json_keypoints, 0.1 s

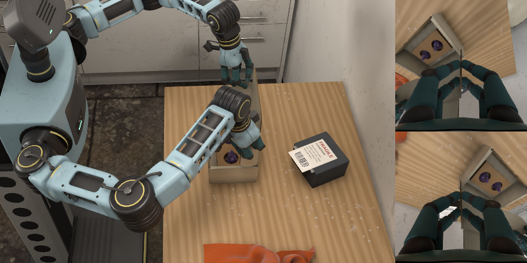R 563 -121 983, 24 15 -96, -57 82 -2, 0, tips 19 -7 131, 19 7 131, -19 7 130, -19 -7 131. L 563 119 981, 24 -15 -96, 56 83 1, 0, tips 19 7 131, 19 -7 130, -19 -7 131, -19 7 130. Base. Camera 421 -910 2039, 1 63 -78, 100 -3 -1
{"right": {"points": [534.2, -139.0, 1097.9, 568.6, -129.4, 983.0, 557.2, -113.0, 982.6], "thumb": [19.0, -7.1, 130.6], "index": [18.6, 7.0, 130.6], "middle": [-18.6, 7.5, 130.3], "ring": [-18.6, -6.8, 130.5]}, "left": {"points": [534.2, 136.9, 1096.5, 568.5, 127.6, 981.5, 557.3, 111.1, 981.2], "thumb": [18.6, 6.6, 130.9], "index": [18.6, -7.5, 130.5], "middle": [-18.6, -7.5, 130.7], "ring": [-18.6, 6.7, 130.5]}, "base": [0.0, 0.0, 0.000]}

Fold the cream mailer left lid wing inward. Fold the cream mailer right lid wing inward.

{"right": {"points": [518.4, -124.9, 1094.3, 558.7, -122.0, 980.8, 551.2, -103.5, 980.5], "thumb": [19.0, 1.5, 126.6], "index": [18.6, -5.4, 124.6], "middle": [-18.6, -4.4, 124.3], "ring": [-18.6, 5.2, 124.5]}, "left": {"points": [518.4, 121.7, 1093.8, 558.3, 119.7, 980.2, 551.1, 101.1, 979.7], "thumb": [18.6, -1.3, 127.5], "index": [18.6, 4.4, 125.1], "middle": [-18.6, 4.7, 125.2], "ring": [-18.6, -4.9, 125.0]}}
